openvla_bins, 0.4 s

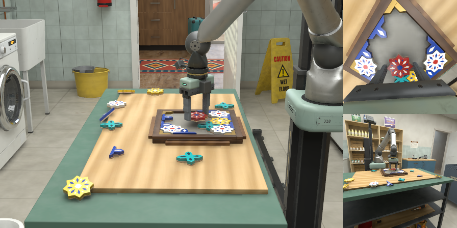R 80 -1 1503, 0 95 31, 73 -22 65, 72. Camera 529, -1 -95 -31

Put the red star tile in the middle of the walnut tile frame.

128 133 129 128 130 127 143
